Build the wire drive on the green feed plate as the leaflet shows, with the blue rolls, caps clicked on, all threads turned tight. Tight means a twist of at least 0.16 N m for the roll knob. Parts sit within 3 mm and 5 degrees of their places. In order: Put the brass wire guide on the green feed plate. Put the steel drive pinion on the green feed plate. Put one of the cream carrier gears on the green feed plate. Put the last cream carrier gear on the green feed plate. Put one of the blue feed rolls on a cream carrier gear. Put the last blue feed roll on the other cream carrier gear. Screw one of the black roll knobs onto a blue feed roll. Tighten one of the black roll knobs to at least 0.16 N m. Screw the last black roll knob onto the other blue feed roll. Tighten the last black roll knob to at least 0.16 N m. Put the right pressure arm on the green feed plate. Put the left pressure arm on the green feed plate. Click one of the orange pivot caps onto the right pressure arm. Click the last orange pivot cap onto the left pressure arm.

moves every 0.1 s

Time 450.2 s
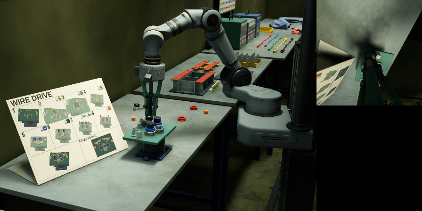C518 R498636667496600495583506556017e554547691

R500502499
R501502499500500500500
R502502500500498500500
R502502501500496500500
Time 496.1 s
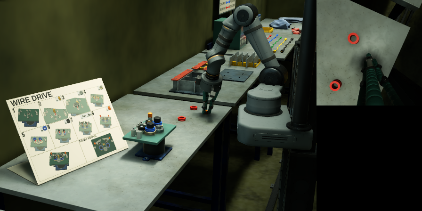C518 R564665763493594534574482565017e598546724

R497479494
R490473482500496502500
R482473470500494503500
R476474461499492503500
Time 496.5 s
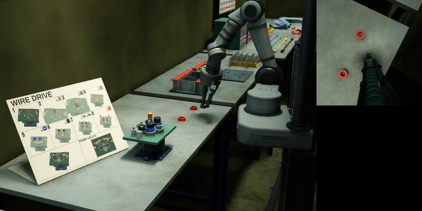C518 R560654756487593534571485569017e605540718

R474477457498490503500
R472481455497488502500
R472483454495487501500
R471483453495486501500
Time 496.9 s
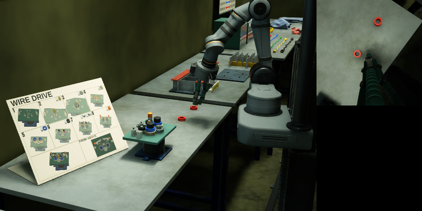C518 R548645737479594528559490580017e609538713

R470484452495485501500
R470485452496485501500
R470486452497485501500
R470487452498484502500
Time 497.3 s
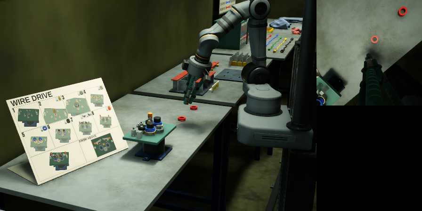C518 R537639719473594519543495590017e606537712

R470488452499484503500
R470489451500484504500
R470489452501484504500
R470489452501484504500
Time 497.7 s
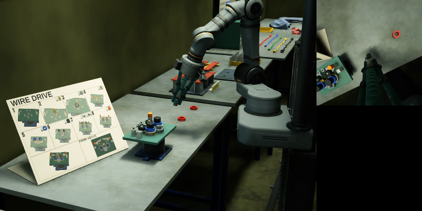C518 R523633696465593511518495598017e597537709

R471489452500485503500
R471491453501485501500
R470491453501486499500e469507478
R469492453502488498500
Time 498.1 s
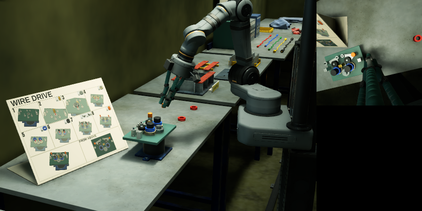C518 R512629677462592505498494600017e585539701

R471493453502489498500
R470494453503489499500
R470495453504490499500
R470496453505492499500
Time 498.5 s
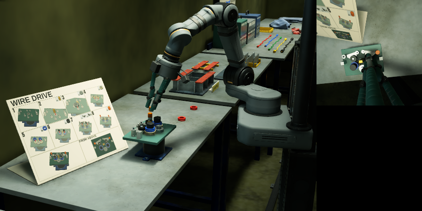C518 R499626657465594503482490598017e568543688

R471498453505494499500
R472502456505496500500
R475505461504497501500
R482510471502498501500
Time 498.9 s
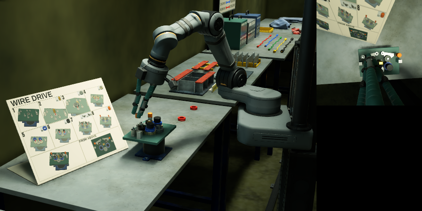C518 R487626637467594507473484595017e552549671

R490514483
R495513493
R499508499
R500504501
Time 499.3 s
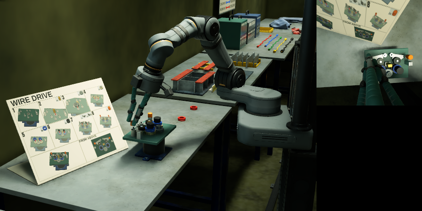C518 R483632631466594508472482594017e549552666

hold
hold
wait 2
R501501500
R502502500
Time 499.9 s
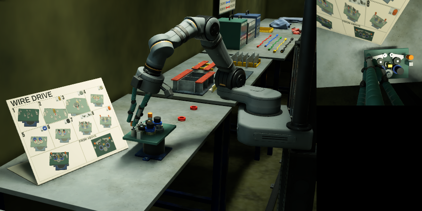C518 R483632631466594507472483595017e549552667

R502503500
R501504500
R500505500
R500506500
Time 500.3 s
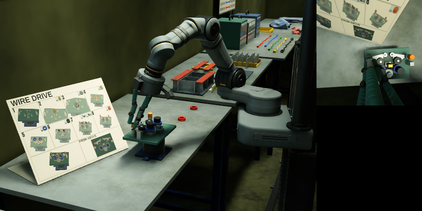C518 R484634631466594508473483595017e549553666

R500505500
R500505500
R500505500
R500505500
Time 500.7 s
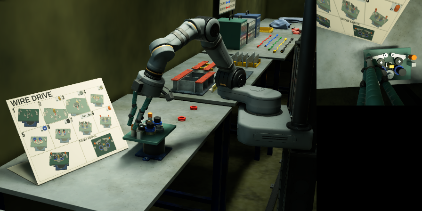C518 R484636631466594507472483595017e549553666

R500507500
R500509500
R500510500
hold
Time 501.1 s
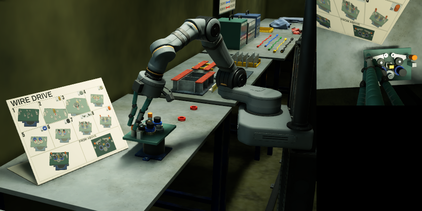C518 R484636631465593507473482595018e549553666

R499501499
hold
hold
hold
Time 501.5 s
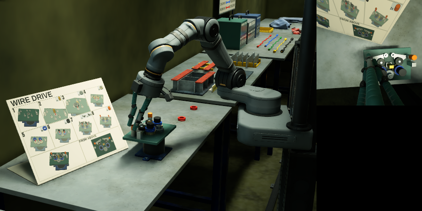C518 R484636631467594508473483595017e549553666

hold
hold
R500499499
R500497499
hold
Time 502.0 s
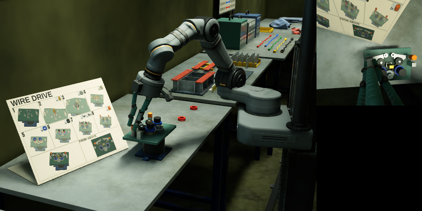C518 R484636631467594508473483595018e549553666

hold
R501500500500500500500
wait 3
R501500500500500500510
R501500500500500500508
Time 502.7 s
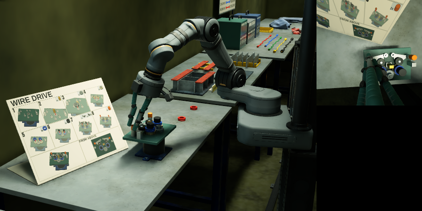C518 R484636631467594508473483595019e549553666

hold
hold
R499499500500500500540
R499490500500500500540
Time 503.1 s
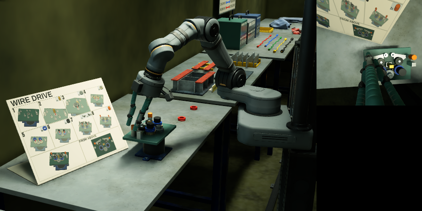C518 R484635631467594508473483595030e549553666

R501479500499500501540
R508468502496499504540
R517461504492498507540
R525462506489498509540
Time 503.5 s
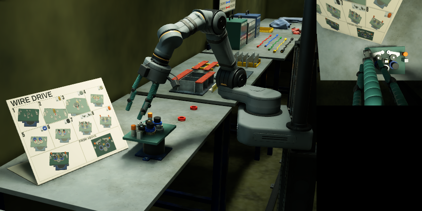C518 R488621632460591499472489595063e556547673

R529468507489498509540
R527477505492498507540
R522485504495499504533
R513494502
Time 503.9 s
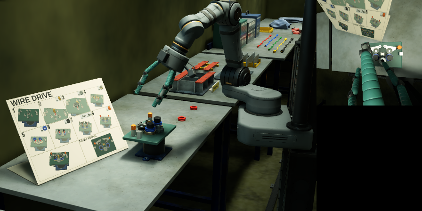C518 R499612634451586488471496596099e573541687

R506500501
R502503500
hold
hold
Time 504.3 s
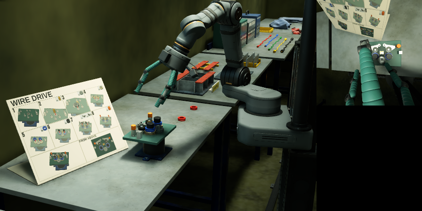C518 R500613634451587489471496596110e574540688

hold
hold
hold
hold
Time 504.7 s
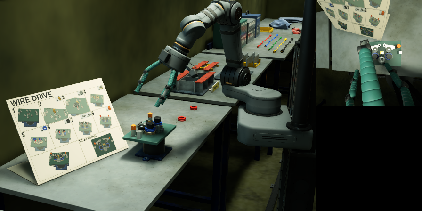C518 R500613634452587489471496596110e574540688

hold
hold
hold
hold
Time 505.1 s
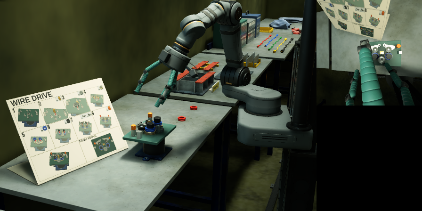C518 R500613634452587489471496596110e574540688

done
